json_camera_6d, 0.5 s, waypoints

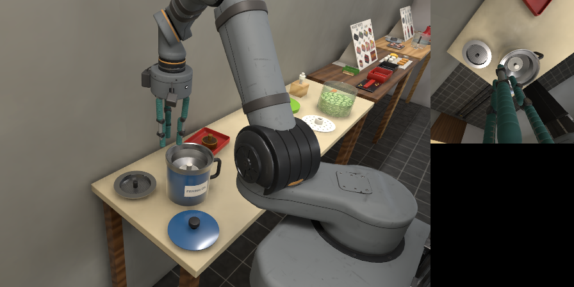R -123 -14 870, -10 83 55, 64 -37 67, 36. Base. Camera 1462, 11 -83 -54
{"arm": {"position": [-0.123, -0.014, 0.870], "rotation": [-0.758, -0.424, 0.495, 0.644, -0.369, 0.670], "gripper": 0.036}, "base": [0.000, 0.000, 0.000]}

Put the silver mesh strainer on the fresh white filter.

{"arm": {"position": [-0.219, 0.038, 0.905], "rotation": [-0.759, -0.424, 0.494, 0.643, -0.367, 0.672], "gripper": 0.036}, "base": [0.000, 0.000, 0.000]}
